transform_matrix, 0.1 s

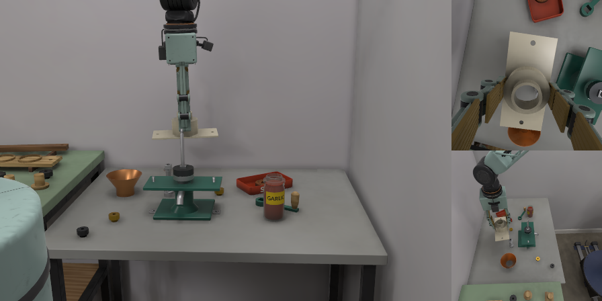R 576 -792 211, 1 -2 -100, -80 60 -2, 72. Base. Camera -550 45 512, 72 -64 -27, -66 -75 -1
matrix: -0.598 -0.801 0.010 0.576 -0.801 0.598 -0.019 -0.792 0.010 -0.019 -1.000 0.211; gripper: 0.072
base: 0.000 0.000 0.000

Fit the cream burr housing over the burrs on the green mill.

matrix: -0.632 -0.775 -0.004 0.544 -0.775 0.632 -0.005 -0.766 0.006 0.000 -1.000 0.247; gripper: 0.063
